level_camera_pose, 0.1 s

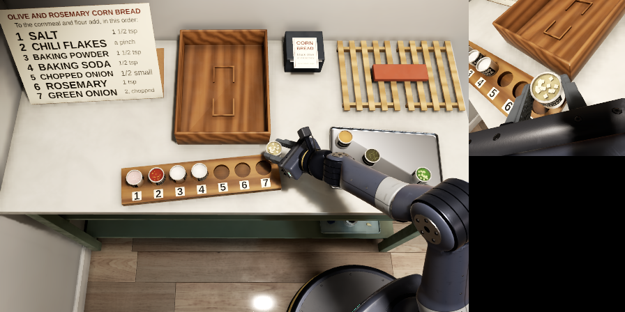R 107 1094 459, -61 62 49, 62 0 78, 44. Base. Camera 1202, 0 93 37, 100 0 0
R527773365439562549562500578044 B500500500

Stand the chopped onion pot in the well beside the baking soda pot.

R513774361434561543555501584034
